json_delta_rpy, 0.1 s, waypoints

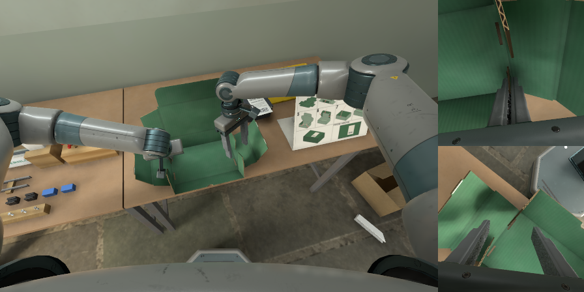R 544 -69 100, -18 -15 -97, -69 72 1, 76. L 548 202 33, 39 9 -92, -24 97 0, 2. Base. Head 0 56. Camera 124 1 738, 56 0 -83, 0 -100 0

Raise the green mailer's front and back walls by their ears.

{"right": {"position": {"x": -10.8, "y": -3.2, "z": 22.8}, "rotation": {"roll": 2.7, "pitch": -6.7, "yaw": 25.0}}, "left": {"position": {"x": 0.3, "y": -0.3, "z": -9.4}, "rotation": {"roll": -0.1, "pitch": 1.2, "yaw": -0.4}, "grip": 0.00}, "base": {"forward": 0.2, "left": -0.3, "turn_left": 0.0}, "head": {"pan": 0.0, "tilt": -0.1}}
